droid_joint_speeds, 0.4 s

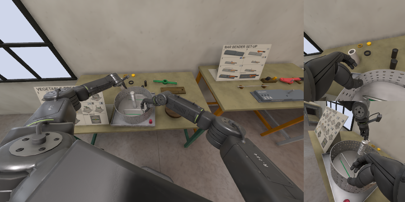R joints 61 -3 -87 61 82 -40 8, 462 215 184, -34 22 -91, 56 83 -1, 20, tips 12 23 104, 20 55 106, 5 56 106, -9 34 55, -18 33 50. L joints 51 55 -67 68 37 -46 92, 621 461 176, 27 -21 -94, -58 -81 2, 39, tips 12 -14 105, 20 -65 105, 6 -65 105, -9 -33 56, -19 -34 49. Torso joints 894. Base. Head 21 52. Camera 126 30 758, 58 22 -79, 36 -93 0

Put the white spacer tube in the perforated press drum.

[0.34, 0.11, 0.13, 0.40, 0.01, -0.28, 0.39, 0.74, 0.000, 0.000, 0.000, 0.000, 0.000, 0.000, 0.000, 0.000, 0.000, 0.000, 0.000, 0.000, 0.000, 0.000, 0.000, 0.09, 0.30, -0.02, 0.32, 0.72, 0.32, -0.78, 0.44, 0.000, 0.000, 0.000, 0.000, 0.000, 0.000, 0.000, 0.000, 0.000, 0.000, 0.000, 0.000, 0.000, 0.000, 0.000, 0.000, 0.000, 0.000, 0.000, 0.00, 0.00]
